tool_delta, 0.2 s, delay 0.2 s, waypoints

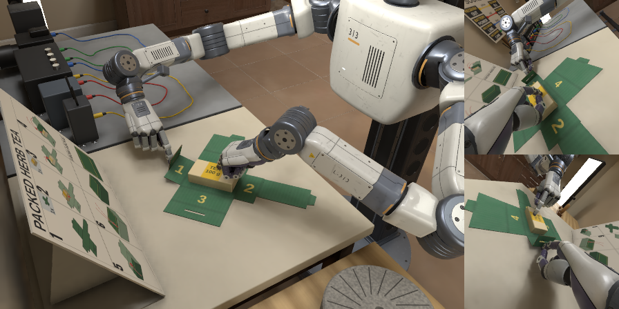R -190 651 813, 5 99 -9, 53 -11 -84, 0, tips 33 78 94, 28 108 122, 5 40 64, -10 37 59, -22 38 55. L 22 628 685, -5 100 3, 87 6 -49, 0, tips 33 -79 95, 29 -110 122, 6 -40 64, -10 -38 59, -22 -37 54. Base. Camera 1462, 0 63 78, 100 -1 0

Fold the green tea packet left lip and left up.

R506511482501500501500t500499500i503504498m500500500r500500500l500500500 L499504513493500501500t500500500i498513503m500500501r500500501l500500501
